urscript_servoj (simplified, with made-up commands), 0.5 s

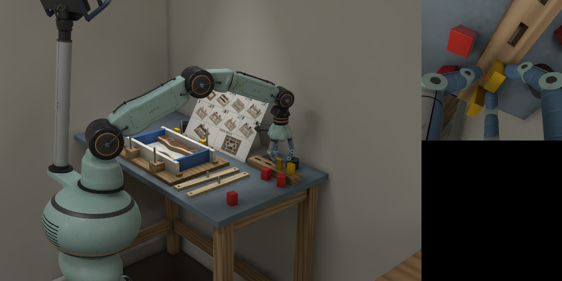R joints 21 50 54 3 68 -22, 603 -237 77, 0 0 -100, 100 0 0, 34, tips 0 -22 147, 23 13 146, -22 12 147. Torso joints 270. Base. Camera -866 -1520 931, 61 70 -37, 75 -66 0
servoj([0.3683, 0.8797, 0.9347, 0.0544, 1.1924, -0.3838])
rq_move(195)
set_thumb([0.000, -0.022, 0.147])
set_index([0.023, 0.013, 0.146])
set_middle([-0.022, 0.012, 0.147])
set_torso([0.270])
set_base([0.000, 0.000, 0.0000])

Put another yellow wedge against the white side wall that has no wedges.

rq_move(207)
set_thumb([0.000, -0.011, 0.147])
set_index([0.024, 0.013, 0.146])
set_middle([-0.023, 0.013, 0.147])
